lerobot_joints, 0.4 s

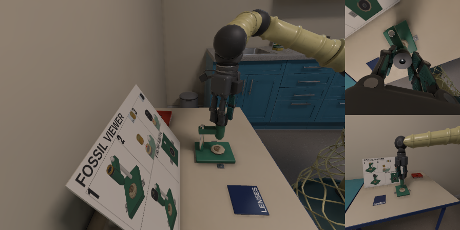R joints 114 25 72 85 -67 -84 -70, 817 -33 168, 0 1 -100, -81 -58 0, 39. Torso joints 475. Camera 1042 437 456, -11 -87 -49, -99 14 -4
{"j1.pos": 114.1, "j2.pos": 25.1, "j3.pos": 71.5, "j4.pos": 85.2, "j5.pos": -67.1, "j6.pos": -84.2, "j7.pos": -70.3, "grip.pos": 35, "t1.pos": 474.9}

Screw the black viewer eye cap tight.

{"j1.pos": 117.8, "j2.pos": 23.7, "j3.pos": 65.7, "j4.pos": 85.1, "j5.pos": -62.9, "j6.pos": -80.9, "j7.pos": -22.8, "grip.pos": 25, "t1.pos": 474.8}
